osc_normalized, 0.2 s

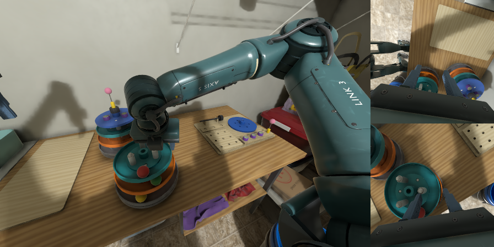R 408 -73 194, 39 -14 -91, -34 -94 0, 52. L 461 252 331, 0 -1 -100, 100 0 0, 54. Base. Camera 112 -33 462, 78 -31 -54, -37 -93 0

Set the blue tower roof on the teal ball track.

[0.105, -0.270, -0.047, -0.012, -0.043, -0.084, 0.05, 0.000, 0.000, 0.000, 0.000, 0.000, 0.000, 0.02, 0.000, 0.000, 0.000]
